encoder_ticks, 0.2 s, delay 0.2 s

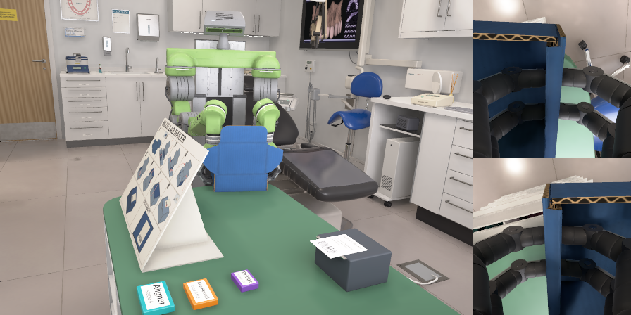R joints -13 7 85 22 61 -149 -16, 550 -92 757, 0 0 -100, 0 100 0, 4, tips 19 -9 128, 18 11 128, -18 11 129, -18 -10 129. L joints -13 8 88 15 57 -145 -19, 553 90 763, 1 0 -100, 0 100 0, 5, tips 20 10 128, 18 -11 127, -18 -11 127, -18 10 128. Torso joints 462. Base. Camera 1829 -232 1216, -95 16 -27, 16 99 3
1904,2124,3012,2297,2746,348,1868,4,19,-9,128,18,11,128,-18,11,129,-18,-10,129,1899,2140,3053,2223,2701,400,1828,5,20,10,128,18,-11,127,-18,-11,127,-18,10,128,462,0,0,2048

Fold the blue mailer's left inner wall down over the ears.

1903,2127,3010,2296,2747,348,1865,0,18,5,118,18,-11,112,-18,-12,110,-18,16,109,1899,2144,3048,2219,2703,402,1830,0,18,-3,118,18,10,113,-18,11,111,-18,-14,110,461,90,-26,2109
